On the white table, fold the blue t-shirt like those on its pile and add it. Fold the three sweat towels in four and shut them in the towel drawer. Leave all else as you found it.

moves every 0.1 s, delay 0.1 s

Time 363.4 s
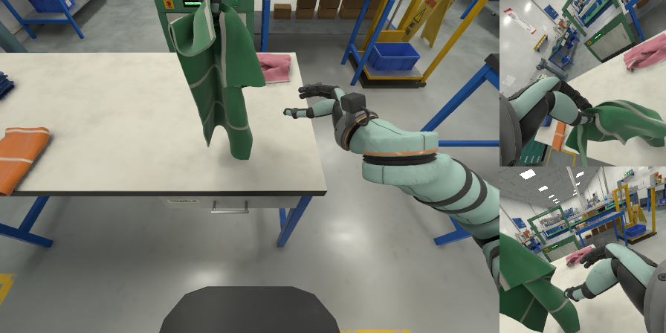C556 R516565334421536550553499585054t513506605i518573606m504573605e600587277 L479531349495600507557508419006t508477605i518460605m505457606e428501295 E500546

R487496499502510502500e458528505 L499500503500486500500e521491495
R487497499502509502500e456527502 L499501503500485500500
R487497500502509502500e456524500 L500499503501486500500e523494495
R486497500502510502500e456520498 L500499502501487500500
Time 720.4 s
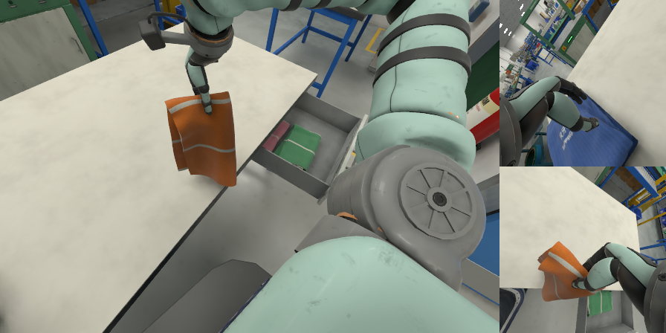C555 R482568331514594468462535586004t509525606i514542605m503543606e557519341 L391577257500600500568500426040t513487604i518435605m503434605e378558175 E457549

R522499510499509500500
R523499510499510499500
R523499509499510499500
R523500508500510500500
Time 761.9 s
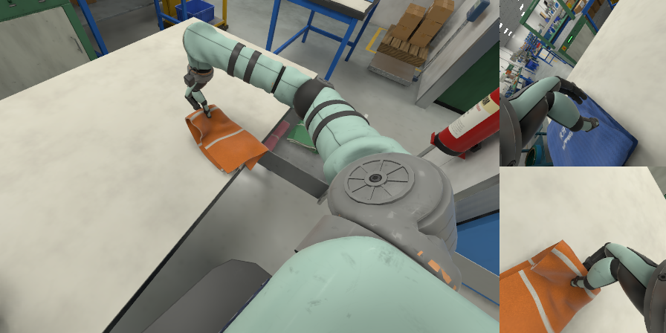C555 R473614373543586472427551546004t512526606i517542605m504542606e540571345 L392576256500600500568500426040t513487604i518435605m503434605e378558175 E457549

R487509508
R487508507
R488506506
R491504505
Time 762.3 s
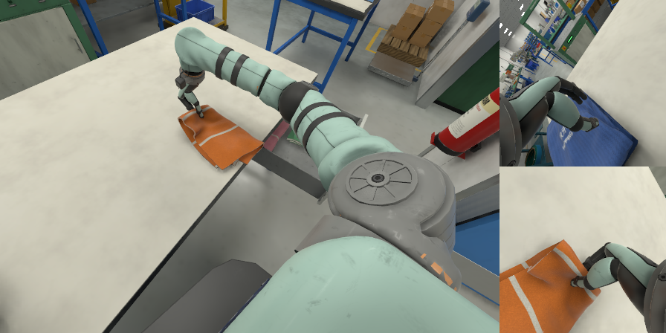C555 R467618377543586473427551546004t512526606i517542605m504542606e531573344 L392577256500600500568500426040t513487604i518435605m503434605e378558175 E457549

R495502503
R498501501
R500499500
hold
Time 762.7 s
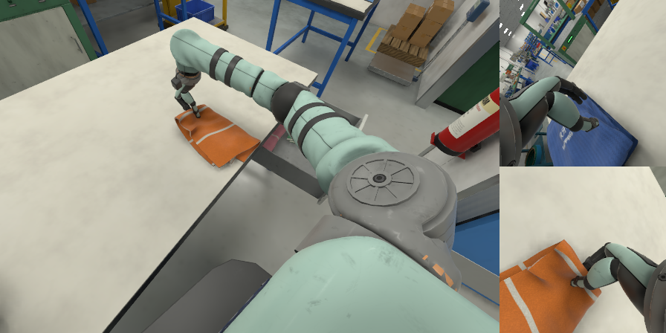C555 R464620378543586473427550547004t512526606i517542605m504542606e527573344 L392577256500600500568500426040t513487604i518435605m503434605e378558175 E457549

R501498499500500501500
hold
Rt503527490i499487494m500492496
R503497500501500501500t502518494i500496498m499500499
R504496500502500502500t501499498i501514502m499511500
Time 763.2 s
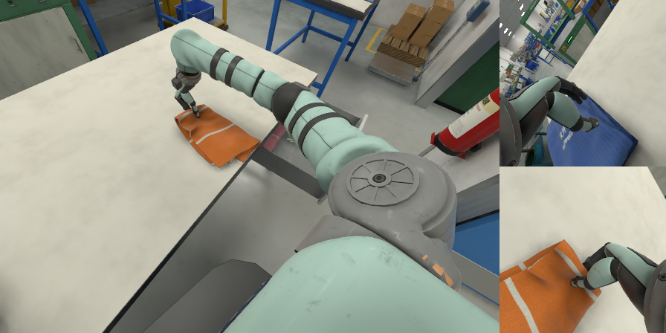C555 R464620378542587473427550546004t512526606i517542605m504542606e528573344 L392577256500600500568500426040t513487604i518435605m503434605e378558175 E457549

R502497500502500503500t501486499i500525501m499525500
R499498501502500503500t501482499i500524499m500523500
R498499502502500503500t501483499i499518498m500516499
R498499501502500503500t500492499i500507498
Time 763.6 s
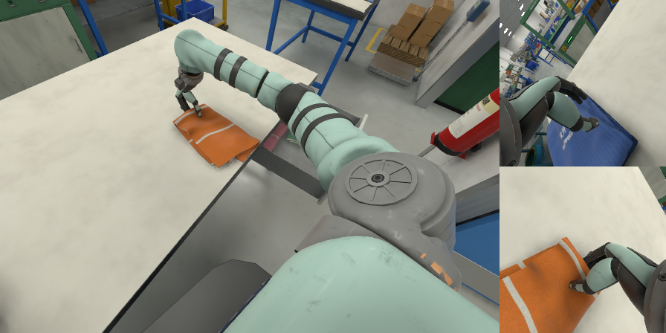C555 R465619379539589476425546548033t512517605i518562607m503563606e530574344 L392576256500600500568500426040t513487604i518435605m503434605e378558175 E457549

R497499501502500503500t500498499
R497499502502500503500i500499500
R498498501502500504500t500501500
R498498501502500504500
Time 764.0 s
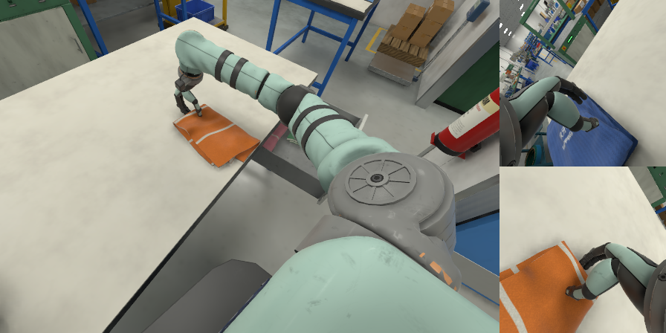C555 R463620380534592479423540549047t513510604i518569605m503569605e531575344 L392577256500600500568500426040t513487604i518435605m503434605e378558175 E457549

R497499501502500503500
R497499501502500503500
R498498501502500503500
R498498501501500503500
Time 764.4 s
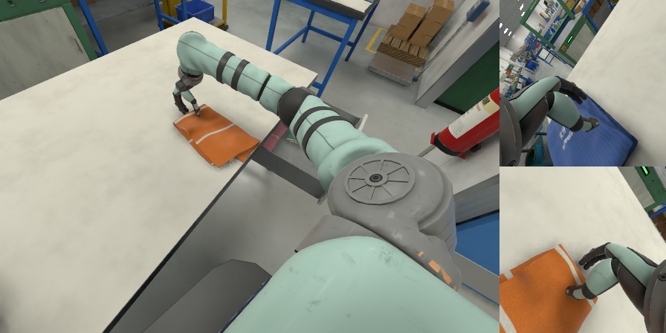C555 R461620381530594481421535550046t513510604i518569605m503569605e532576343 L392577256500600500568500426040t513487604i518435605m503434605e378558175 E457549

R498498502502500503500
R498498501502500503500
R498498500502500503500
R499497500502500503500
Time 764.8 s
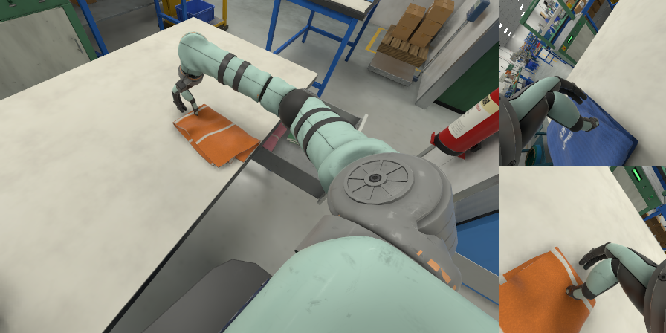C555 R460620382526595484420530551046t513510604i517568605m503569605e533576343 L392577256500600500568500426040t513487604i518435605m503434605e378558175 E457549

hold
hold
hold
R499495501501500501500
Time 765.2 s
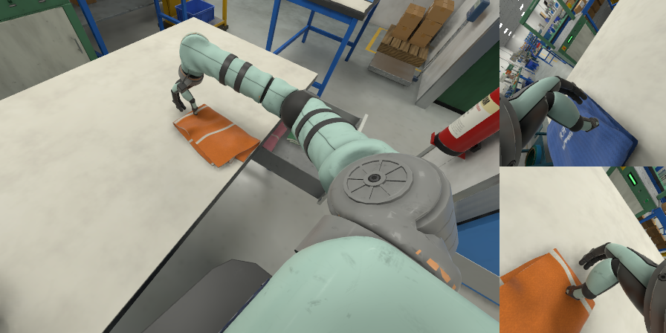C555 R459619382523596485419527552046t513510604i517568605m503569605e534577343 L392577256500600500568500426040t513487604i518435605m503434605e378558175 E457549

R496491502501500502500
R494487502501500502500
R494484502502500503500
R495481500502499503500
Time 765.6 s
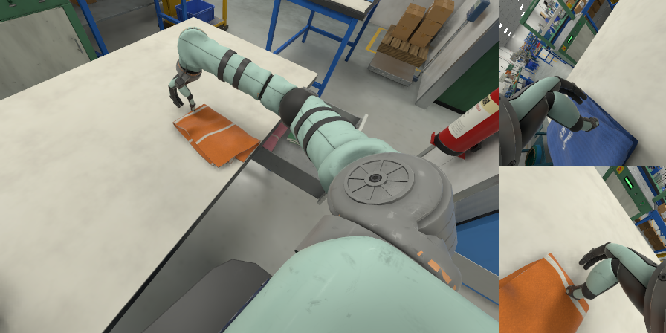C555 R457616383521597487418525552046t513510604i517568605m503569605e532576343 L392577256500600500568500426040t513487604i518435605m503434605e378558175 E457549

R497480498501497502500
R499479496500494499500
R500479494499491497500
R501480492498490497500
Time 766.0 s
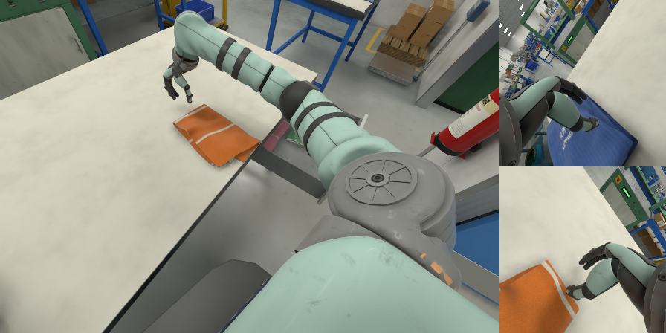C555 R456607383521597489415523546046t513510604i517568605m503569605e532572345 L392576256500600500568500426040t513487604i518435605m503434605e378558175 E457549

R503480490498491497500
R505481488499492497500
R506483488499492497500
R506487490499494497500
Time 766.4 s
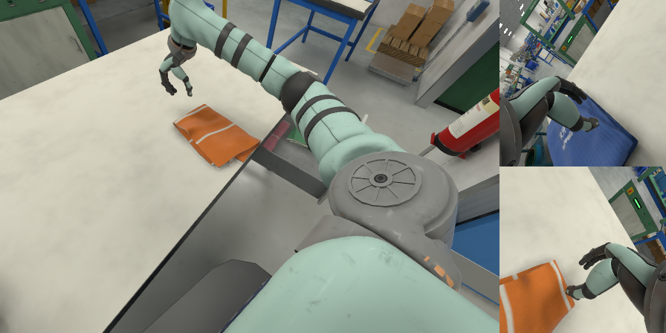C555 R458599378527596491410529532046t513510604i517568605m503569605e532567346 L392577256500600500568500426040t513487604i518435605m503434605e378558175 E457549

R505491492499496498500
R503494495
hold
hold
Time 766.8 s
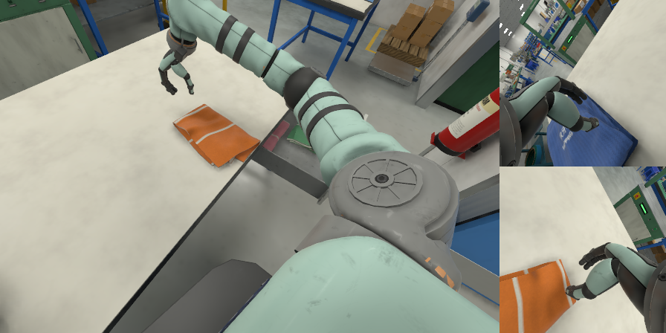C555 R459596376529595491409531529046t513510604i517568605m503569605e533566347 L392577256500600500568500426040t513487604i518435605m503434605e378558175 E457549

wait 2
R500498498 B500499500
R498498497 B500497500
R498499496 B501495500
R498499495 B501494500
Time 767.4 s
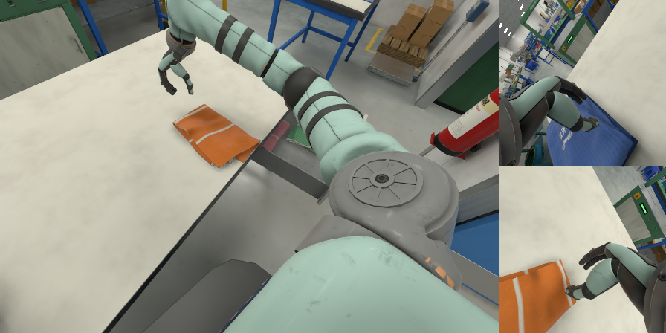C555 R458596375529595491409531529046t513510604i517568605m503569605e532566347 L392577256500600500568500426040t513487604i518435605m503434605e378558175 E457549

R496499495 B501493500
R495498493 B501491500
R494498491 B501490500
R494499491 B501489500
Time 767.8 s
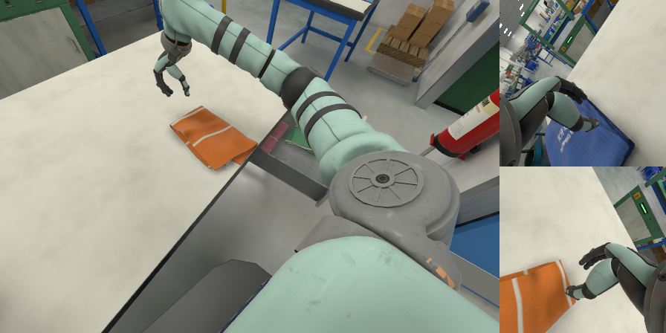C555 R456596373530595491409531529046t513510604i517568605m503569605e531566347 L392577256500600500568500426040t513487604i518435605m503434605e378558175 E457549

R493499491 B501488500
R492499490 B501487500
R492498489 B502486500
R492498488 B502485500
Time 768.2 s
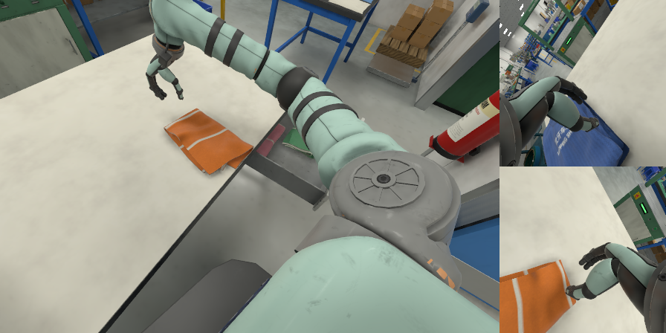C555 R452596369530595491409531529046t513510604i517568605m503569605e529566346 L392577256500600500568500426040t513487604i518435605m503434605e378558175 E457549

R490499488 B501485499
R490499487 B501484499
R491498487 B502484500
R491498488 B502484500
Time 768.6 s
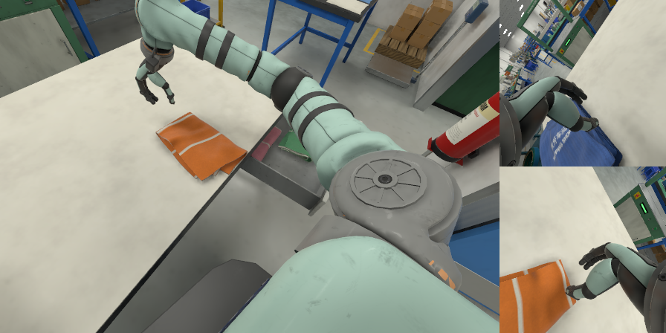C555 R448596363530595491409531529046t513510604i517568605m503569605e526566346 L392577256500600500568500426040t513487604i518435605m503434605e378558175 E457549

R489498487 B502484500
R490498487 B502484500
R491499488 B501485500
R491499488e489504496 B501485500
